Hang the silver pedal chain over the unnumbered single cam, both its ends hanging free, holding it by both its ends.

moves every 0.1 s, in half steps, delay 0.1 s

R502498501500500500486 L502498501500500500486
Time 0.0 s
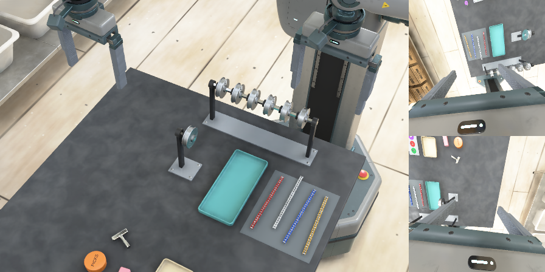C550 R437713473500600500415500553128e437659558 L558702444500600500415500553128e641650434

R511502497 L502504504
R524508491500500500474 L501512505500500500483
R545518480 L502522508
R563526470500500500486 L502532508500500500486
R582534461 L503544511
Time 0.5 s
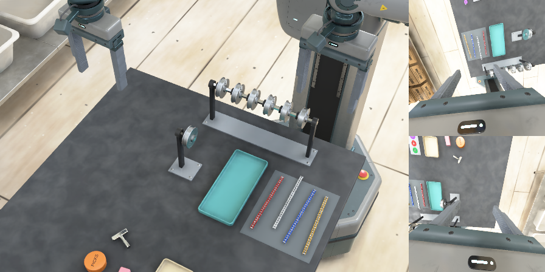C550 R442716471500600500415500553086e438660555 L558705445500600500415500553085e641651433

R599542452500500500485e523502442 L501554514500500500486
R609548447e530502431 L501562517
R616552444501498498486e535504423 L501566517500498500486
R617554442e538510418 L501570517502498501500
R620556441501498498486e543514414 L500570519502498501485
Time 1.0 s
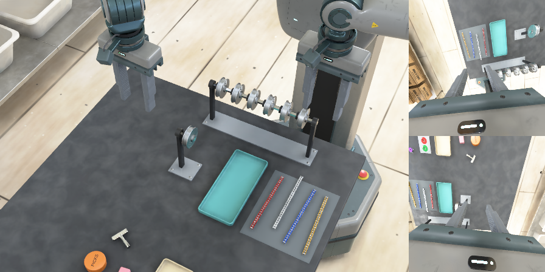C550 R464726459500600501415500553057e444660541 L558718448501600500415500553057e641656430

R618560443501498498500e547518411 L500572519
R618560443501498498485 L500572519501498498486
R616562444502498497500 L500574519
R616562444502498497500 L500576519503498499500
R616564444502496497500e565534408 L500578519502498501500e486534485
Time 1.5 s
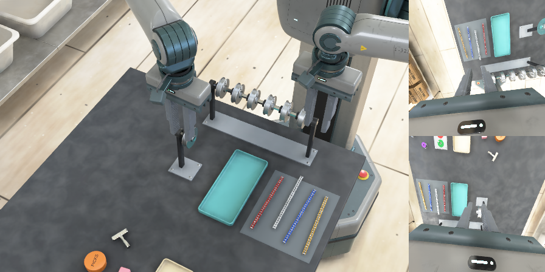C550 R489739447501600503414499552028e455664523 L558734451501600501414501552028e638662427

R615566445e570536411 L500578519502496501500e484534483
R614568447501496498500e574540412 L500580519e482536484
R611570448502498497500e577548415 L500582519503498499500e480542483
R609574447502498497500 L499586518503498499500
R606578447502498497500 L499590518503496499500
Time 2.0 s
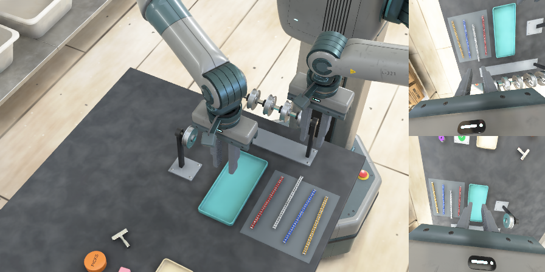C550 R512754435503600506413500550028e470672505 L558752454502600503413500550028e635669424

R600580451501496498500 L499590518
R594582456501496498500 L500590516
R581580462501498498500 L500586516500498500500
R570576470 L499582513e475548487
R552568475 L498572511e478542489
